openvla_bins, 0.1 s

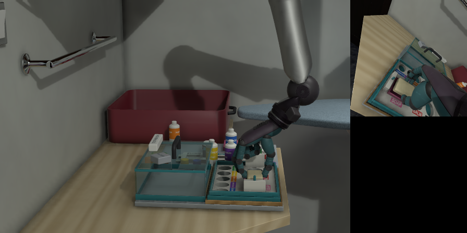R 197 139 1453, 2 97 22, -99 -1 14, 34, tips 14 22 124, 24 70 125, 6 71 125, -10 43 56, -22 42 51. Base. Camera 541, -2 -97 -23

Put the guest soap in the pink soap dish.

128 130 128 128 128 128 52 128 128 128 128 128 128 128 128 128 128 128 128 128 128 128 128 128 128
